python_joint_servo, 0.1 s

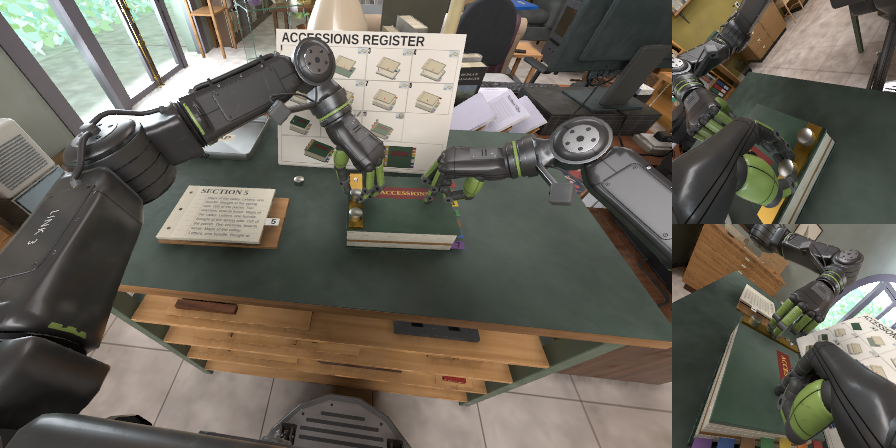R joints 66 50 -56 94 115 -61 -46, 497 -130 68, 7 35 -93, 19 92 36, 0, tips 21 44 80, 17 50 125, 6 44 75, -10 40 66, -20 34 61. L joints 90 20 -78 70 120 -86 -66, 487 18 81, 0 1 -100, 45 89 1, 17, tips 15 -32 124, 24 -62 125, 6 -65 125, -10 -40 64, -21 -40 57. Torso joints 323. Base. Head 7 49. Camera 98 8 429, 65 8 -75, 12 -99 0
right.servo_j([1.147, 0.879, -0.982, 1.646, 1.999, -1.073, -0.805])
right.gripper.move(0.000)
right.move_thumb(0.021, 0.044, 0.080)
right.move_index(0.017, 0.050, 0.125)
right.move_middle(0.006, 0.044, 0.075)
right.move_ring(-0.010, 0.040, 0.066)
right.move_little(-0.020, 0.034, 0.061)
left.servo_j([1.568, 0.350, -1.370, 1.217, 2.086, -1.499, -1.147])
left.gripper.move(0.017)
left.move_thumb(0.015, -0.032, 0.124)
left.move_index(0.024, -0.062, 0.125)
left.move_middle(0.006, -0.065, 0.125)
left.move_ring(-0.010, -0.040, 0.064)
left.move_little(-0.021, -0.040, 0.057)
torso.move(0.323)
base.move(0.000, 0.000, 0.000)
head.move(0.120, 0.852)

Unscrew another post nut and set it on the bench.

right.servo_j([1.136, 0.875, -0.995, 1.641, 1.985, -1.073, -0.812])
right.move_index(0.017, 0.048, 0.125)
right.move_middle(0.006, 0.043, 0.074)
left.servo_j([1.603, 0.499, -1.441, 1.483, 1.964, -1.188, -0.649])
left.gripper.move(0.002)
left.move_thumb(0.016, -0.048, 0.119)
left.move_index(0.022, -0.053, 0.123)
left.move_middle(0.005, -0.055, 0.122)
left.move_ring(-0.010, -0.040, 0.061)
left.move_little(-0.020, -0.040, 0.055)
